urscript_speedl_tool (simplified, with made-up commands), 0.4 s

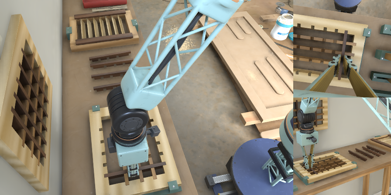R -43 782 332, 0 100 0, 22 0 -98, 12. Camera 825, 1 77 64, 100 -1 0

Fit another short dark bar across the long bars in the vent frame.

speedl(in_tool([0.000, 0.000, -0.005, 0.00, 0.00, 0.00]), a=5)
rq_move(218)
